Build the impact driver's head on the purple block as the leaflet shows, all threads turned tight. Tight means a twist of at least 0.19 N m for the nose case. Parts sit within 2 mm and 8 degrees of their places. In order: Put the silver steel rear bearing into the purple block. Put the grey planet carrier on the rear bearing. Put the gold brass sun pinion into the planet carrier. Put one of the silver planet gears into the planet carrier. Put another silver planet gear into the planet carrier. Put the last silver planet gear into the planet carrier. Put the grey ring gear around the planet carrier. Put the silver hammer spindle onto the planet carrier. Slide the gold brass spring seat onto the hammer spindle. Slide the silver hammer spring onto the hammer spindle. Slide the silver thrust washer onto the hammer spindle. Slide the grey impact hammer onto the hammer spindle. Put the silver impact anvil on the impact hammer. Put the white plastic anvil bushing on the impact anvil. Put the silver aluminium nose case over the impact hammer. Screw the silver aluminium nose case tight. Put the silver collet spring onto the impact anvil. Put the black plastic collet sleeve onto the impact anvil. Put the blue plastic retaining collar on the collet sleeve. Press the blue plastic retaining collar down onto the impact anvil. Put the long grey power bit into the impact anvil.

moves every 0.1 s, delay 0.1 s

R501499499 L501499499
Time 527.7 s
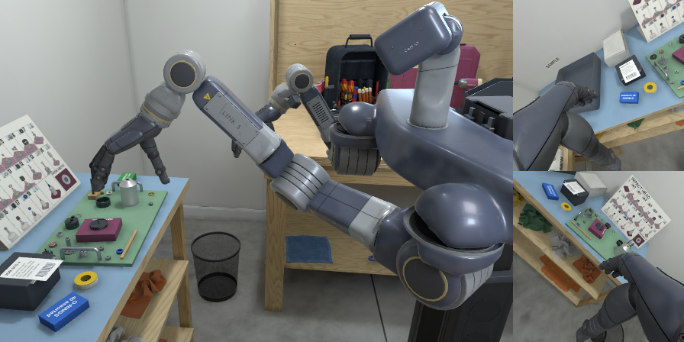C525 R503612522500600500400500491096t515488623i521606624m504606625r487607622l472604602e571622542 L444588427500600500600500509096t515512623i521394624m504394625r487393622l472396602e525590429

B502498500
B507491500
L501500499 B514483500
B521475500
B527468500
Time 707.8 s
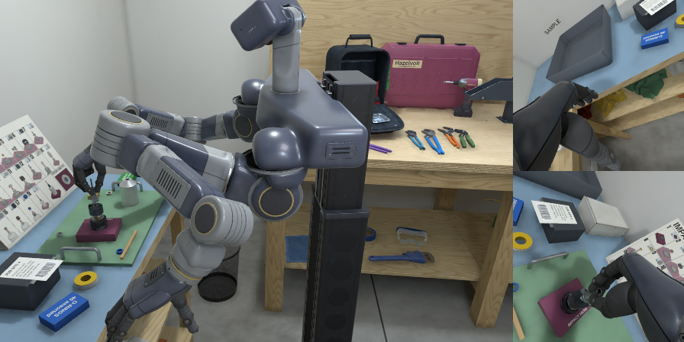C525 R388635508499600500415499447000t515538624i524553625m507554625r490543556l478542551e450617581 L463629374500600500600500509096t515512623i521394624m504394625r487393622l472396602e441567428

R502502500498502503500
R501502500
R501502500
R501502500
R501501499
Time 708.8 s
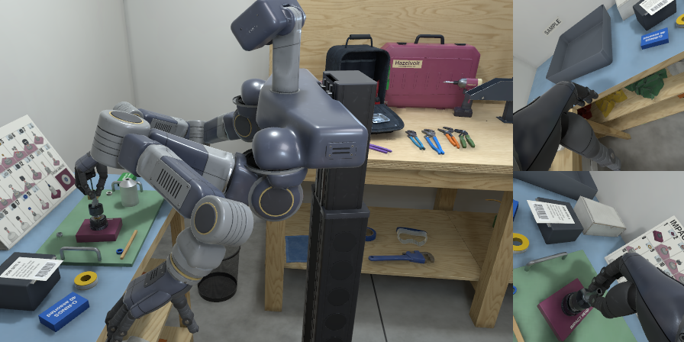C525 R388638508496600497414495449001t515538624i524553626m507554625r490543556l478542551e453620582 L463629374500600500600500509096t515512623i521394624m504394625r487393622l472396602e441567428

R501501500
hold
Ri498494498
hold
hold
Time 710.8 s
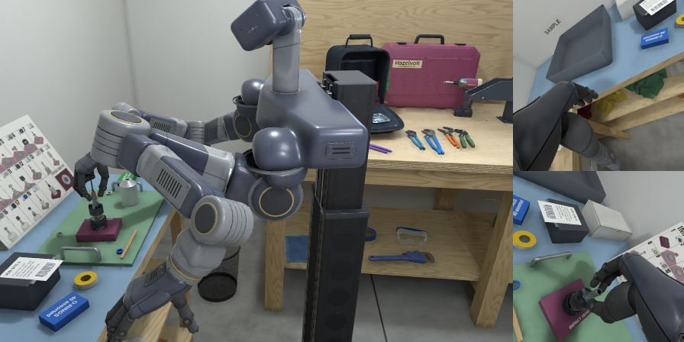C525 R388639508497600497419496442019t515530624i524564626m506564625r490541558l478541553e453621582 L463629374500600500600500509096t515512623i521394624m504394625r487393622l472396602e441567428

Rr500500503l501500503
R501497500m501500500r500500502l500500503
R501494500r500500502l500500502
R501489500r500500502
R501484500r500500502
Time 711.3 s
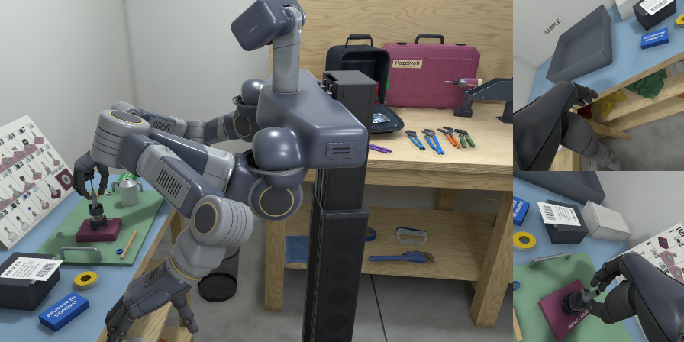C525 R388637508497600497419496442020t515529624i524564626m507564625r490540563l478540558e453621582 L463629374500600500600500509096t515512623i521394624m504394625r487393622l472396602e441567428

R502486500r500500502
Rr500500502l501499501
hold
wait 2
R501499500i500501500
Rt500495501i499506501m499497498
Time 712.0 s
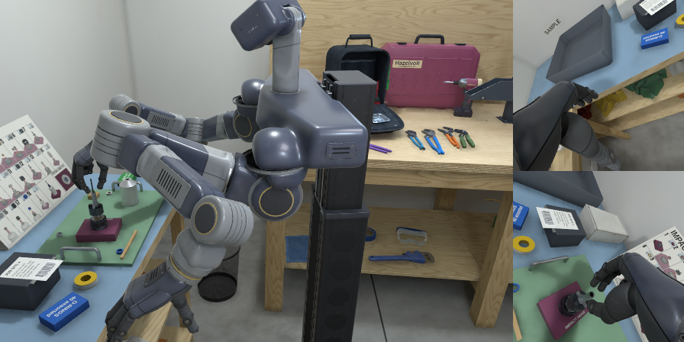C525 R388633508497600497419496442020t515529624i524564626m507564625r490540566l479539559e452618582 L463629374500600500600500509096t515512623i521394624m504394625r487393622l472396602e441567428

Rt500483503i498520503m498485486
Rt500469501i496532501m499480469
Rt501465498i493534497m500486460
Rt501474496m501494465
Rt500486497i495510497m501500481
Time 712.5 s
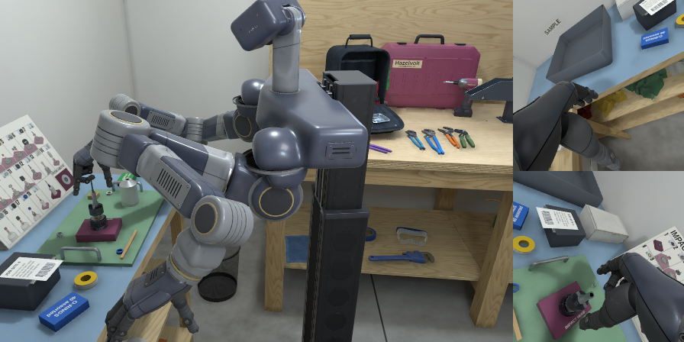C525 R388633508497600497419496442060t515497625i519600626m505544588r490540566l479539559e452618582 L463629374500600500600500509096t515512623i521394624m504394625r487393622l472396602e441567428

Rm501499492
Ri499502499m500499497
R501499500t500508501i500497501e500497502
R500497502500501500500t500511501i500488501m500500499
R500494506500503500500t500514501i500483502
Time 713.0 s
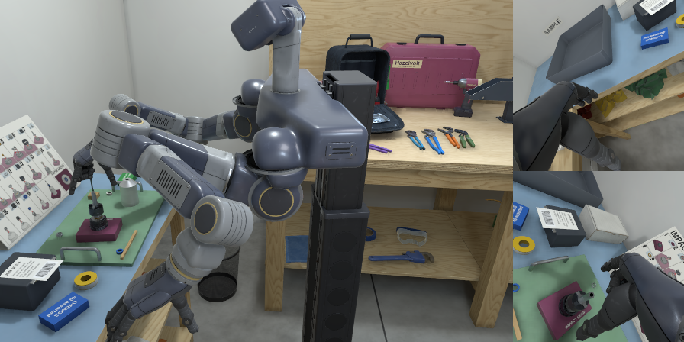C525 R388633508497600497419496442066t515492624i515604624m506543574r490540566l479539559e452617582 L463629374500600500600500509096t515512623i521394624m504394625r487393622l472396602e441567428

R499493511500505500500t500512500i500487500
R498495517500507500500t500512500i500489500
R496498522500509500500t500513500i500489500
R496500525500510500500t500514500i500488500
R495502529501512500500t500511500i500488500
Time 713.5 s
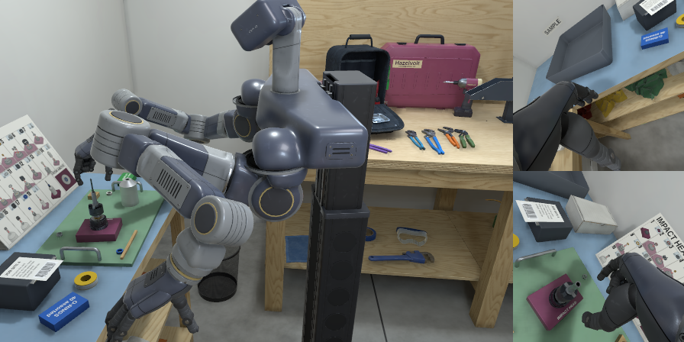C525 R386630517497600497412496453036t515512624i515581626m506543574r490540566l479539559e454616585 L463629374500600500600500509096t515512623i521394624m504394625r487393622l472396602e441567428

R494503531501513499500t500509500i500488500e510499509
R494505533500514499500t500508500i500488500e511499509
R494507534500514500500t500509500i500488500e511502507
R494509534501514500500t500510500i500494500e511504506
R494509534501514499500t500501499i500497499e509503505
